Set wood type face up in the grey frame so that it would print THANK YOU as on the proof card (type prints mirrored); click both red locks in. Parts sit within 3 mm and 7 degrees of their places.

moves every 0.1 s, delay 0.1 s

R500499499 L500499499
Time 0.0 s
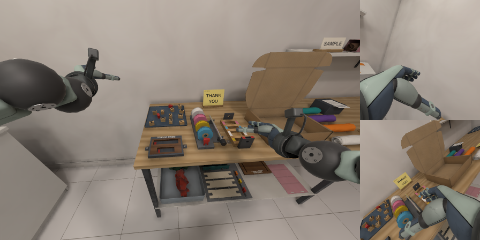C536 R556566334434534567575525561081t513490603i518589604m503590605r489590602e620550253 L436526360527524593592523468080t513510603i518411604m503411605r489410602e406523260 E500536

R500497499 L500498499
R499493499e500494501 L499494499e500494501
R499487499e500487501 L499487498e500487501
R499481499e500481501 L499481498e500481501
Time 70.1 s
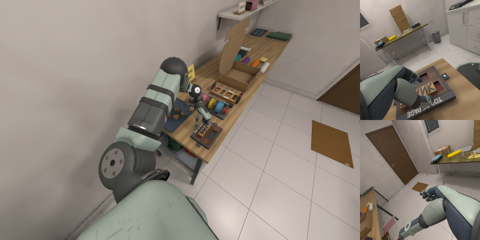C552 R614561259509534594595525482081t513490603i518589604m503590605r489590602e593545157 L529639357482591463409499542025t513487605i512435605m505463561r492466555e491554346 E549551

L488501535497468501500
L488501534497468501500m500500501
L488500534497468500500
L487500533497468500500
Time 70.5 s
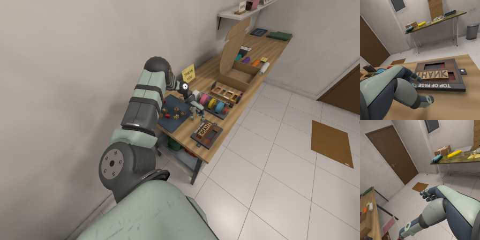C552 R614561259509534594595525482081t513490603i518589604m503590605r489590602e593545157 L525639371501589455400499496025t513487605i512434605m505464562r492466555e478555349 E549551

L487500533497468499500
L488500533497468499500
L487500532497468499500
L488500532498468499500
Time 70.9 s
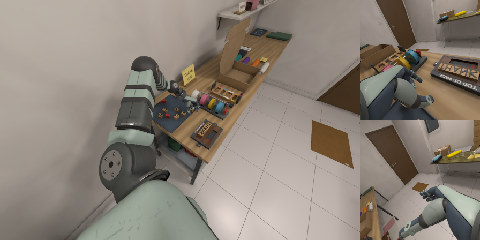C552 R614561259509534594595525482081t513490603i518589604m503590605r489590602e593545157 L520639386524587456413499451025t513487605i512434605m505464562r492466555e469554350 E549551

L488500531498469498500
L489500527498472498500
L490500523499476498500
L493500517500482499500
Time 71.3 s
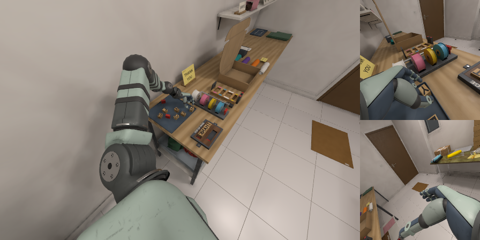C552 R614561259509534594595525482081t513490603i518589604m503590605r489590602e593545157 L516640398543584468440500420025t513487605i512434605m505464562r492466555e464553349 E549551

L496499511500487499500
L498499506500493500500
hold
L500499499
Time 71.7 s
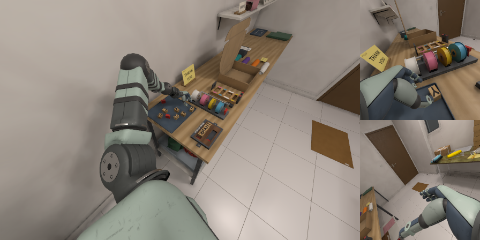C552 R614561259509534594595525482081t513490603i518589604m503590605r489590602e593545157 L515640402547584473450500413025t513487605i512434605m505464562r492466555e463552349 E549551

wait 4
L501499498
hold
hold
hold
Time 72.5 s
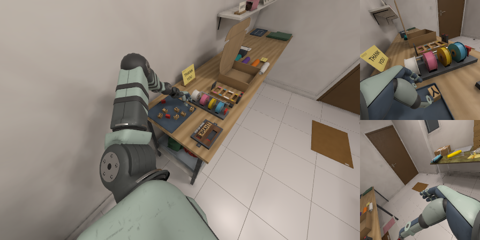C552 R614561259509534594595525482081t513490603i518589604m503590605r489590602e593545157 L516640402547584473450500413025t513487605i512434605m505464562r492466555e463552349 E549551

hold
L499498499
hold
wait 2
L503504497
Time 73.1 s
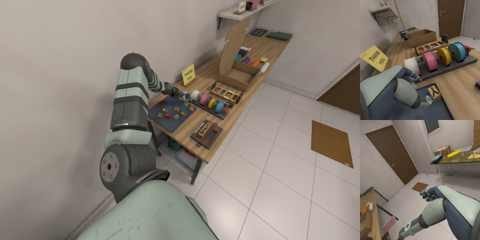C552 R614561259509534594595525482081t513490603i518589604m503590605r489590602e593545157 L516639402547584473450500413025t513487605i512434605m505464562r492466555e463552349 E549551

L507509495
L509514494
L509516494500499500500t500498500i500502500
L506516496t500494500i500505500
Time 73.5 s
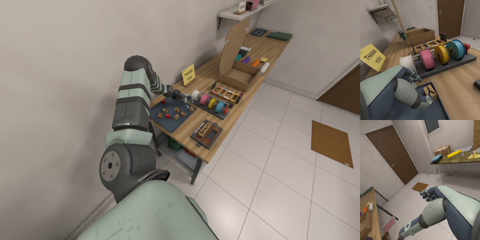C552 R614561259509534594595525482081t513490603i518589604m503590605r489590602e593545157 L519645400547584473450500413025t513487605i512435605m505464562r492466555e466555350 E549551

L502512498t500491500i500508500
L499506499t500498500i500506500
L499501499t500495499i501505499m500500499
Lt501489497i502511497m500500497r500500498
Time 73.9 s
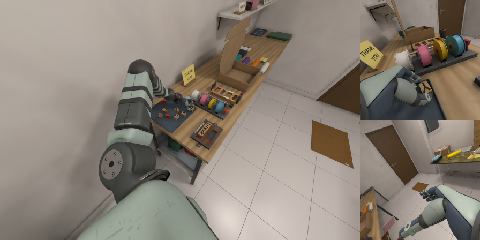C552 R614561259509534594595525482081t513490603i518589604m503590605r489590602e593545157 L520649400547584473451500413017t513482605i513441605m505464562r492466555e466558350 E549551

Lt501482495i502516496
Lm500500497r500500497
Lm500500497
L500498499r500500498
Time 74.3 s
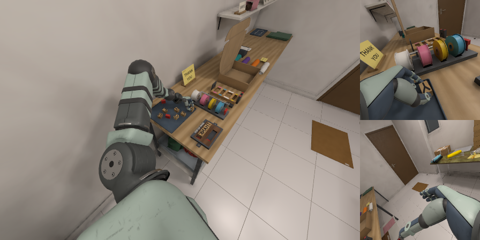C552 R614561259509534594595525482081t513490603i518589604m503590605r489590602e593545157 L520649400547584473451500413014t513479604i513442605m505463558r492466553e466558350 E549551

L500491499m500500497r500500498
L501483498500501500500t502485496r500500498
L504477493500506500500
L508476487500513500500m500500498r500500498
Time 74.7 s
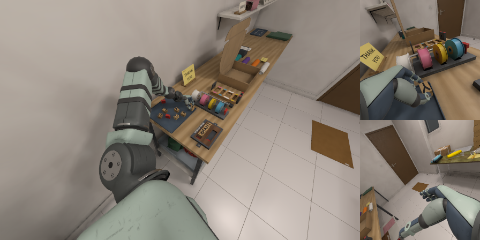C552 R614561259509534594595525482081t513490603i518589604m503590605r489590602e593545157 L521643399546584471448500415014t513479604i513442605m505463556r492466550e466554349 E549551

L514483480500522499500
L519493474500529499500
L521499470500532500500m500499498r500499498
L522499469500533500500
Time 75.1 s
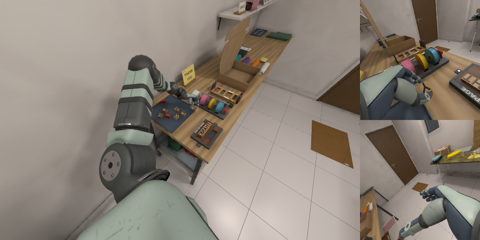C552 R614561259509534594595525482081t513490603i518589604m503590605r489590602e593545157 L528639388532584456420500440014t513479604i513442605m505463554r492466549e470555350 E549551

L523499468500533499500
L522498468500533499500
L522498468500533499500r500499499
L522498468500532500500
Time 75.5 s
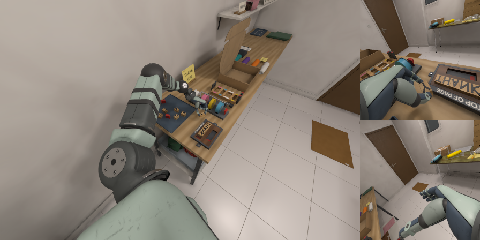C552 R614561259509534594595525482081t513490603i518589604m503590605r489590602e593545157 L536639375508584446401500485014t513479604i513442605m505462553r492465547e478564351 E549551

L523499467500532500500
L523499466500533500500
L522499466499533499500
L520499467499532499500
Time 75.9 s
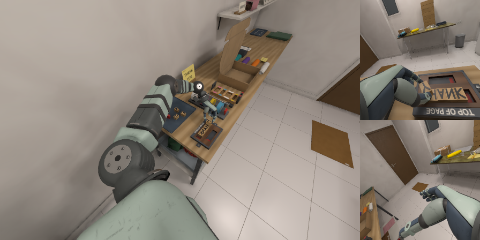C552 R614561259509534594595525482081t513490603i518589604m503590605r489590602e593545157 L546639361482584449406500533014t513479604i513442605m505462553r492464547e489575350 E549551

L517502471500527500500
L514506476500522500500
L508511485500514500500
L502513493
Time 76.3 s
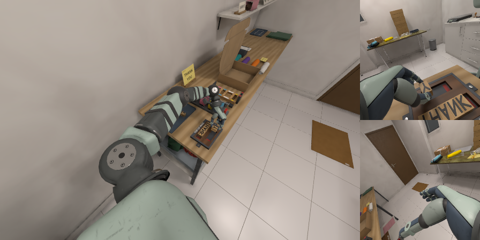C552 R614561259509534594595525482081t513490603i518589604m503590605r489590602e593545157 L551642352467584457421500561014t513479604i513442605m505462553r492464547e498583346 E549551

L499509498
hold
hold
hold
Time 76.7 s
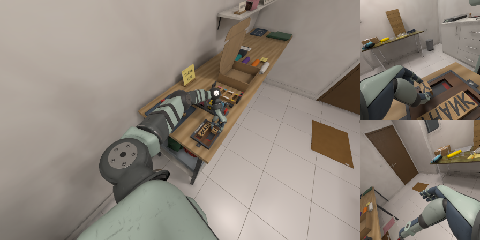C552 R614561259509534594595525482081t513490603i518589604m503590605r489590602e593545157 L551644352466584457421500562014t513479604i513442605m505462553r492464547e499585345 E549551

hold
hold
hold
L498500499
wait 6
Le499496500
Le499490502
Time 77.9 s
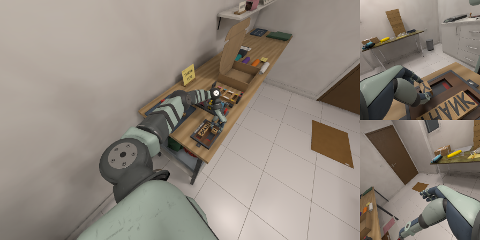C552 R614561259509534594595525482081t513490603i518589604m503590605r489590602e593545157 L551645352466584457421500562014t513479604i513442605m505462553r492464547e499584345 E549551

Le499487502
Le499486502
Le499487501
Le500489502
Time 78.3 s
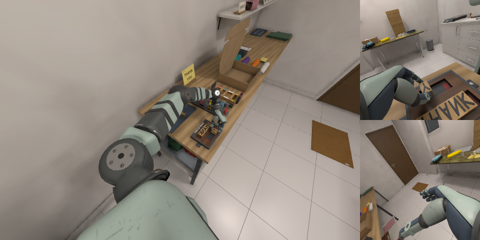C552 R614561259509534594595525482081t513490603i518589604m503590605r489590602e593545157 L551644352466584457421500561014t513479604i513442605m505462553r492464547e498578346 E549551

L499499499501501500500
L499501499
L499503499500501500500
L499504500
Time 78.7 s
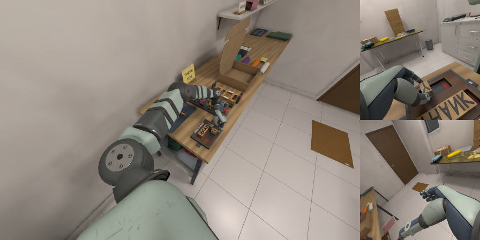C552 R614561259509534594595525482081t513490603i518589604m503590605r489590602e593545157 L551645352466584457422500562014t513479604i513442605m505462553r492464547e498577346 E549551

L499504500
L499503500
L500503500
L500503501e503505498
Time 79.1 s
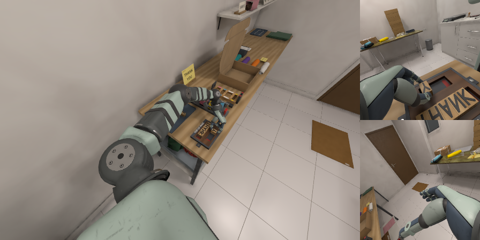C552 R614561259509534594595525482081t513490603i518589604m503590605r489590602e593545157 L551647352466584457422500563014t513479604i513442605m505462553r492464547e499579346 E549551

L501503501e504505498
Le503504498
hold
hold
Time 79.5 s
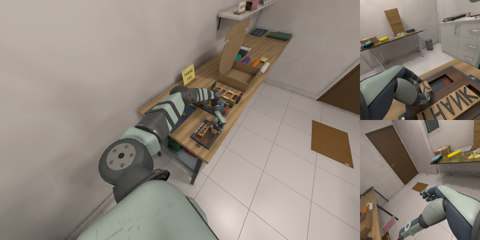C552 R614562259509534594595525482081t513490603i518589604m503590605r489590602e593545157 L552648353466584457422500563014t513479604i513442605m505462553r492464547e500580346 E549551

L499500499
hold
hold
hold
hold
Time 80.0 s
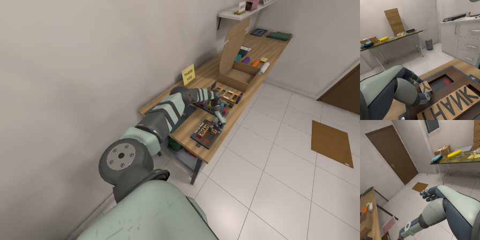C552 R614562259509534594595525482081t513490603i518589604m503590605r489590602e593545157 L552648353466584457422500563014t513479604i513442605m505462553r492464547e500580345 E549551

Le501499500
Lt501488497i502513496
Lt500495499i501505499
L499499500t500501500i500499500
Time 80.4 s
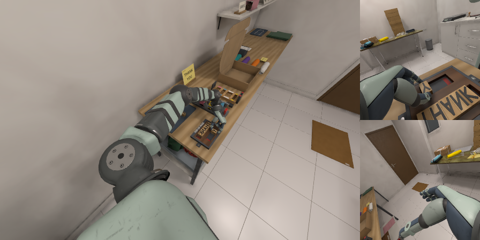C552 R614561259509534594595525482081t513490603i518589604m503590605r489590602e593545157 L552648353466584457422500563015t513479604i513442605m505462553r492464547e500579346 E549551

L499499500
Lt500501500i500499500
Li500499500
Lt500502500i500498500
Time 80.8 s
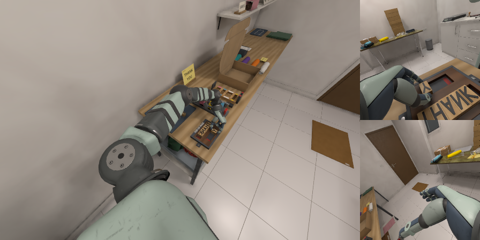C552 R614561259509534594595525482081t513490603i518589604m503590605r489590602e593545157 L552648353466584457422500562017t513481604i513440605m505462553r492464547e500579346 E549551

Lt500503500i500497500
Lt501500500i500501500
L499494499t500503500i500497500m500501504r500501504
L499486499t500504500i500497500m500500505r500501505
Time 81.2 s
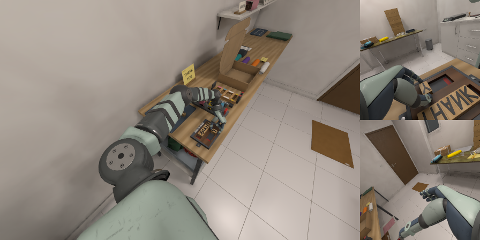C552 R614561259509534594595525482081t513490603i518589604m503590605r489590602e593545157 L552647353466584457422500563019t513483604i513438605m505463553r492465547e500578346 E549551

L494480502500497500500i500496500m500500505r500500506
L486477506500492500500m500500505r500501505
L476482511500485500500m500500505r500501504
L469491515500480500500
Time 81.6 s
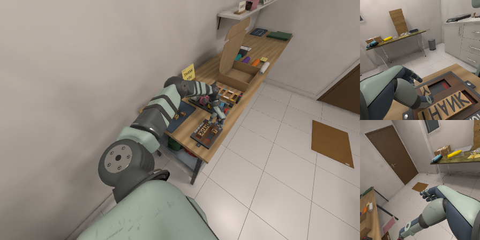C552 R614561259509534594595525482081t513490603i518589604m503590605r489590602e593545157 L547639356471584454415500553025t513486604i513434605m505463560r492466554e491568349 E549551

L464498518500476500500m500500502
L462499519500475500500
L461499519500474500500e446489503
L460500519500473500500e444492499
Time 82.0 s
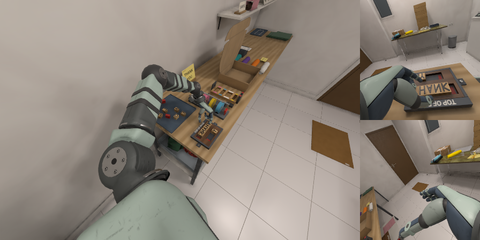C552 R614561259509534594595525482081t513490603i518589604m503590605r489590602e593545157 L532639364490584446402500519025t513487604i513434605m505463562r492466555e470561351 E549551

L457500520500472500500
L456500521500471500500
L457499521500471500500
L458499519500472501500
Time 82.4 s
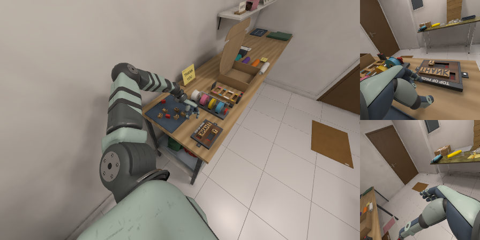C552 R614561259509534594595525482081t513490603i518589604m503590605r489590602e593545157 L515639373513584447403501477025t513487604i513434605m505463562r492466555e446560347 E549551

L460500518500473501500e457501482
L462500517500474501500e468495483
L463500517500474500500e479489486
L466500516500476500500e489484489
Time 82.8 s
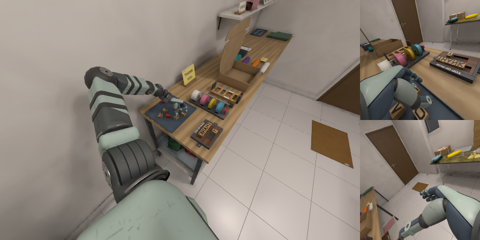C552 R614561259509534594595525482081t513490603i518589604m503590605r489590602e594545157 L499639382533584456419500441025t513487604i513434605m505463562r492466555e432558340 E549551

L469500514500479501500e497483493
L477499510500485501500e500488496
L485499506500490500500e500494498
L492500502
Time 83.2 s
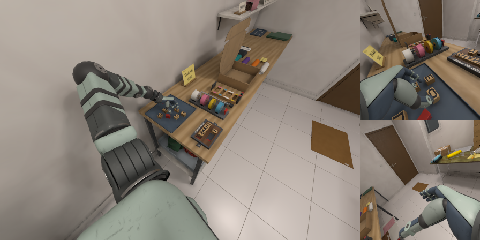C552 R615561259509534594595525482081t513490603i518589604m503590605r489590602e594545157 L489639387542584465436500423025t513487604i513434605m505463562r492466555e431553338 E549551

L497499500
hold
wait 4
L501499498
hold
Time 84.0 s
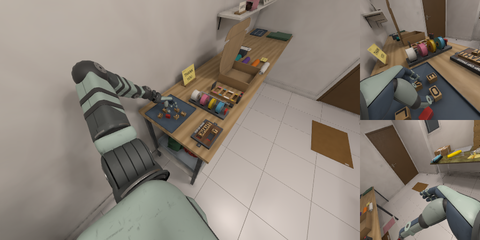C552 R614561259509534594595525482081t513490603i518589604m503590605r489590602e594545157 L489639387542584465436500423025t513487604i513434605m505463562r492466555e431553338 E549551

L500499499
hold
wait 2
Le504498502
hold
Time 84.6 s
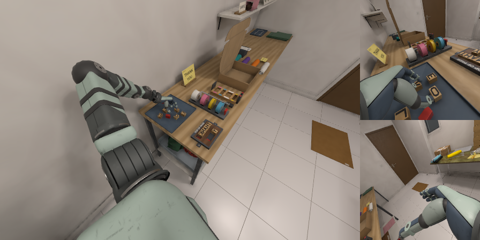C552 R614561259509534594595525482081t513490603i518589604m503590605r489590602e594545157 L489639387542584465436500423025t513487604i513434605m505463562r492466555e432553338 E549551

hold
hold
hold
L503504496e504500502
L506509493501499500500e508501505
